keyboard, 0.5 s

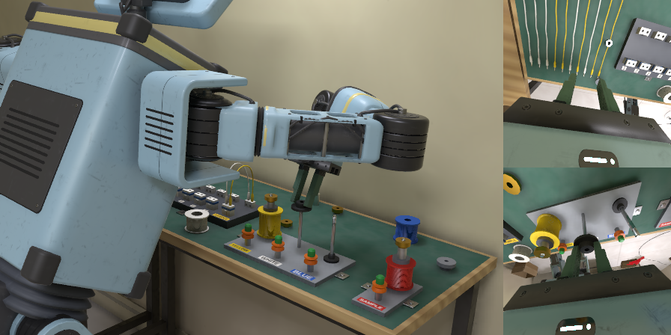R 127 481 1295, -29 91 -31, 74 0 -68, 26. L -318 444 1672, -1 100 0, 73 0 -68, 39. Base. Camera 605, 1 30 95, 100 -3 0

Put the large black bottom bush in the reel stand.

R> f11 x25
